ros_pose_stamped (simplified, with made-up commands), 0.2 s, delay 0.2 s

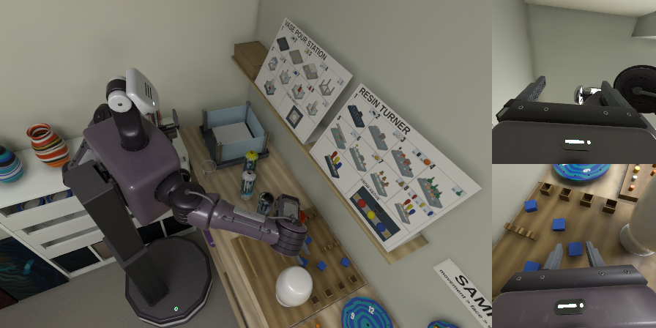R 402 -532 55, 9 -70 -71, -99 -13 0, 46. L 230 183 429, 0 0 100, -95 32 0, 110. Base. Camera -139 -594 1174, 49 40 -78, 72 -69 9
right_pose: {position: {x: 0.4021, y: -0.5320, z: 0.0555}, orientation: {x: 0.693, y: -0.610, z: 0.287, w: 0.254}}
right_gripper: {position: 0.0455}
left_pose: {position: {x: 0.2302, y: 0.1832, z: 0.4288}, orientation: {x: 0.000, y: -0.001, z: 0.582, w: 0.813}}
left_gripper: {position: 0.1100}
base: {forward: 0.0000, left: 0.0000, turn_left: 0.000}

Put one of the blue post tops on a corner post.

right_pose: {position: {x: 0.4010, y: -0.5370, z: 0.0261}, orientation: {x: 0.696, y: -0.608, z: 0.288, w: 0.252}}
left_pose: {position: {x: 0.2303, y: 0.1831, z: 0.4288}, orientation: {x: 0.000, y: -0.001, z: 0.582, w: 0.813}}
